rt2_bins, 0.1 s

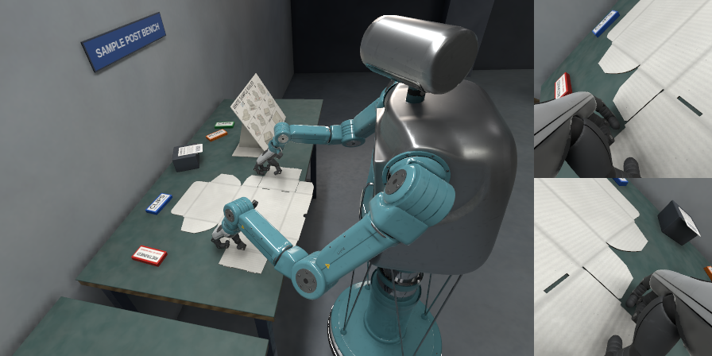R 546 -277 802, -17 0 -98, 98 -2 -17, 30, tips 16 16 107, 16 78 108, 6 44 74. L 557 142 802, -17 0 -98, -98 2 17, 30, tips 16 -16 107, 16 -79 108, 6 -43 74. Base. Camera 171 713 1604, 29 -74 -61, -95 -29 -10

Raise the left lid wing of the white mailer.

0 126 131 128 128 128 128 177 128 128 128 128 128 128 128 128 128 125 128 128 128 128 128 175 128 128 128 128 128 128 128 128 128 128 128 128
